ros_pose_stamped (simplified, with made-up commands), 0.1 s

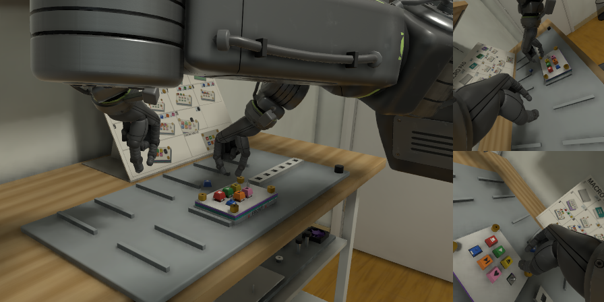R 430 33 72, 0 0 -100, 97 26 0, 9, tips 12 24 104, 13 55 105, 5 37 59, -8 34 53, -18 32 48. L 447 243 139, 0 0 -100, -32 95 0, 11, tips 12 -23 104, 12 -56 105, 6 -36 62, -8 -33 56, -18 -33 50. Base. Camera -41 673 361, 58 -76 -30, -79 -61 3
right_pose: {position: {x: 0.4298, y: 0.0330, z: 0.0724}, orientation: {x: 0.610, y: 0.793, z: -0.001, w: 0.000}}
right_gripper: {position: 0.0095}
right_thumb: {thumb_x: 0.0123, thumb_y: 0.0239, thumb_z: 0.1041}
right_index: {index_x: 0.0131, index_y: 0.0554, index_z: 0.1051}
right_middle: {middle_x: 0.0054, middle_y: 0.0365, middle_z: 0.0590}
right_ring: {ring_x: -0.0079, ring_y: 0.0340, ring_z: 0.0529}
right_little: {little_x: -0.0175, little_y: 0.0322, little_z: 0.0476}
left_pose: {position: {x: 0.4468, y: 0.2431, z: 0.1389}, orientation: {x: -0.163, y: 0.987, z: -0.001, w: 0.000}}
left_gripper: {position: 0.0108}
left_thumb: {thumb_x: 0.0123, thumb_y: -0.0226, thumb_z: 0.1040}
left_index: {index_x: 0.0124, index_y: -0.0561, index_z: 0.1053}
left_middle: {middle_x: 0.0057, middle_y: -0.0360, middle_z: 0.0622}
left_ring: {ring_x: -0.0082, ring_y: -0.0335, ring_z: 0.0557}
left_little: {little_x: -0.0181, little_y: -0.0331, little_z: 0.0502}
base: {forward: 0.0000, left: 0.0000, turn_left: 0.000}

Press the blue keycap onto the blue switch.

right_pose: {position: {x: 0.4812, y: 0.0183, z: 0.0687}, orientation: {x: 0.478, y: 0.878, z: 0.003, w: 0.000}}
right_gripper: {position: 0.0104}
right_thumb: {thumb_x: 0.0121, thumb_y: 0.0234, thumb_z: 0.1050}
right_index: {index_x: 0.0130, index_y: 0.0553, index_z: 0.1050}
right_middle: {middle_x: 0.0053, middle_y: 0.0368, middle_z: 0.0601}
right_ring: {ring_x: -0.0080, ring_y: 0.0345, ring_z: 0.0547}
right_little: {little_x: -0.0172, little_y: 0.0322, little_z: 0.0484}
left_pose: {position: {x: 0.4471, y: 0.2428, z: 0.1390}, orientation: {x: -0.163, y: 0.987, z: 0.000, w: 0.000}}
left_gripper: {position: 0.0109}
left_thumb: {thumb_x: 0.0124, thumb_y: -0.0224, thumb_z: 0.1041}
left_index: {index_x: 0.0123, index_y: -0.0558, index_z: 0.1053}
left_middle: {middle_x: 0.0056, middle_y: -0.0361, middle_z: 0.0624}
left_little: {little_x: -0.0180, little_y: -0.0332, little_z: 0.0502}
base: {forward: -0.0001, left: 0.0000, turn_left: 0.000}
